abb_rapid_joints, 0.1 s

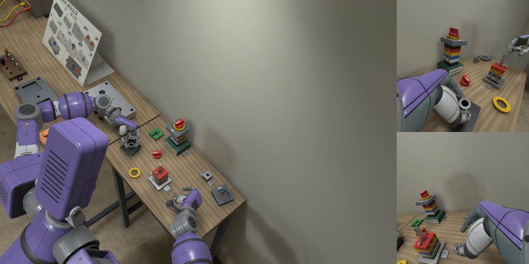R joints 146 69 -120 133 -127 30 -74, 485 -95 122, 5 72 -69, 100 -6 1, 15, tips 15 26 124, 16 69 126, 6 43 74, -10 40 66. L joints 101 72 -78 90 136 -57 -19, 496 248 38, -34 -58 -74, -86 51 -1, 10, tips 15 -29 124, 16 -64 125, 6 -44 70, -10 -40 62. Torso joints 343. Base. Camera 52 -519 1310, 45 40 -80, 75 -66 9
T_ROB_R: MoveAbsJ [146.4,68.8,-119.5,133.0,-126.8,30.0,-73.8], vmax, fine, tool0;
T_ROB_R: g_MoveTo 14.7;
T_ROB_R: Set_thumb [14.9,26.1,124.1];
T_ROB_R: Set_index [15.6,68.5,125.9];
T_ROB_R: Set_middle [6.1,43.1,74.1];
T_ROB_R: Set_ring [-9.9,40.5,66.1];
T_ROB_L: MoveAbsJ [100.7,72.1,-77.6,89.6,135.6,-57.0,-18.7], vmax, fine, tool0;
T_ROB_L: g_MoveTo 10.3;
T_ROB_L: Set_thumb [15.1,-28.6,123.7];
T_ROB_L: Set_index [15.8,-64.1,124.9];
T_ROB_L: Set_middle [6.5,-43.6,69.9];
T_ROB_L: Set_ring [-10.1,-40.4,61.6];
Set_torso [342.7];
Set_base [0.0,0.0,0.0];

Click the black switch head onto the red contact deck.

T_ROB_R: MoveAbsJ [146.4,68.8,-119.5,133.1,-126.8,30.1,-73.7], vmax, fine, tool0;
T_ROB_R: g_MoveTo 14.6;
T_ROB_R: Set_thumb [14.8,26.2,124.0];
T_ROB_R: Set_index [15.5,68.3,125.9];
T_ROB_R: Set_middle [6.3,43.3,74.0];
T_ROB_R: Set_ring [-9.9,40.4,66.2];
T_ROB_L: MoveAbsJ [101.1,72.2,-77.4,89.8,135.5,-57.3,-18.2], vmax, fine, tool0;
T_ROB_L: g_MoveTo 0.0;
T_ROB_L: Set_thumb [17.2,-47.2,117.7];
T_ROB_L: Set_index [18.3,-46.7,118.6];
T_ROB_L: Set_middle [6.5,-43.6,66.9];
T_ROB_L: Set_ring [-10.1,-40.4,58.6];
Set_base [-0.2,0.1,0.0];
